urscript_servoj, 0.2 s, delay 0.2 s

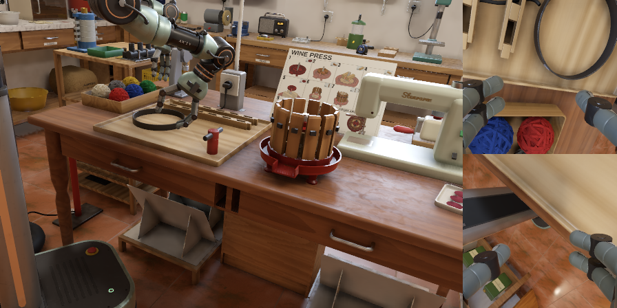R joints 12 -2 61 13 -105 26, 340 -162 114, -52 24 -82, 74 -35 -58, 58, tips 0 -38 145, 12 37 146, -12 37 146. L joints 22 3 58 16 -96 41, 469 212 146, -25 -24 -94, -68 -64 34, 70, tips 0 44 145, 12 -43 146, -12 -43 147. Torso joints 945. Base. Camera -114 -1115 470, 54 74 -41, 83 -56 8
servoj([0.2097, -0.0359, 1.0657, 0.2297, -1.8300, 0.4591]) # right
rq_move(138) # right
set_thumb([0.000, -0.038, 0.145]) # right
set_index([0.012, 0.037, 0.146]) # right
set_middle([-0.012, 0.037, 0.146]) # right
servoj([0.3875, 0.0579, 1.0167, 0.2858, -1.6680, 0.7145]) # left
rq_move(113) # left
set_thumb([0.000, 0.044, 0.145]) # left
set_index([0.012, -0.043, 0.146]) # left
set_middle([-0.012, -0.043, 0.147]) # left
set_torso([0.945])
set_base([0.000, 0.000, 0.0000])

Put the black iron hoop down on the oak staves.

servoj([0.1069, 0.0104, 1.0815, 0.7729, -1.5275, 1.0634]) # right
rq_move(137) # right
servoj([0.2709, 0.0876, 1.0118, 0.5492, -1.5036, 1.0822]) # left
set_thumb([0.000, 0.044, 0.146]) # left
set_index([0.012, -0.044, 0.146]) # left
set_base([0.000, 0.000, 0.0005])
